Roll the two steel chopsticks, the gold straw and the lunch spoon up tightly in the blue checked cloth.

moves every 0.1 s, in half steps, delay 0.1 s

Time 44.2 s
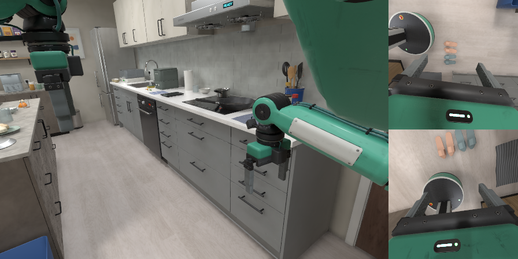C520 R545590367500600499589500545110e602555296 L436531343500600500454500589110e390481259

B483548500
B484544500
B484541500
B485539500
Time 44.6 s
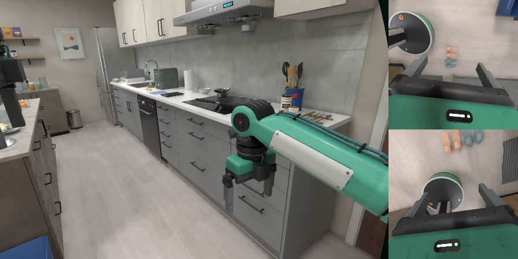C520 R530590351500600499589500545110e588555280 L421531327500600500454500589110e376481243

B487535500
B488532500
B490528500
B491525500
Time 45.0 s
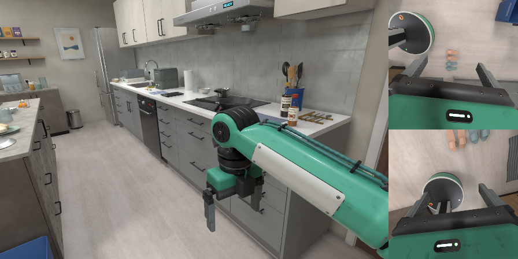C520 R519590339500600499589500545110e577555269 L410531315500600500454500589110e365481232

B492521500
B493518500
B495513500
B497509500
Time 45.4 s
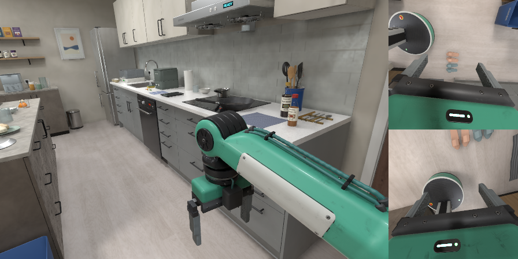C520 R514590333500600499589500545110e572555264 L404531309500600500454500589110e361481227

B498506500
hold
B502502499
B505504496
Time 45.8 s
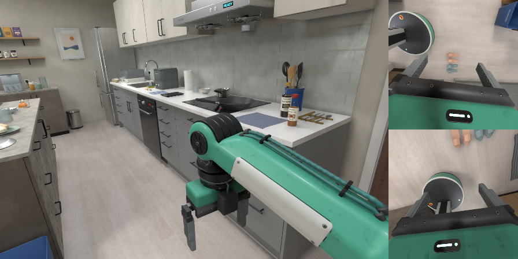C520 R512590331500600499589500545110e570555262 L402531307500600500454500589110e358481225

B508506493
B511509490
B515512487
B518514484
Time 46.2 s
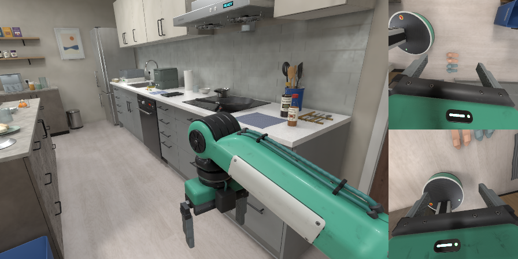C520 R510590333500600499590500543110e566555263 L400531312500600500456500590110e353481232

B521516481
B523519479
B527522476
B530524473
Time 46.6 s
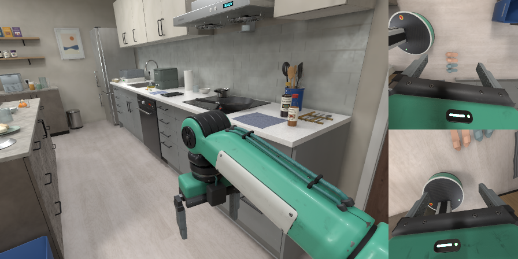C520 R507590338500600499593500538110e558555265 L396531323500600500462500592110e343481248

B533526471
B535527469
B538529467
B541532464
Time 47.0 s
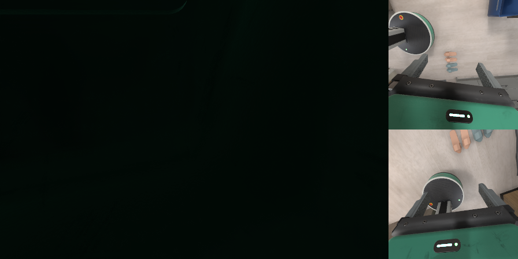C520 R502590347500600499596500529110e546555269 L390531342500600500470500596110e331481272

B543534462
B546535460
B547536459
B549538457
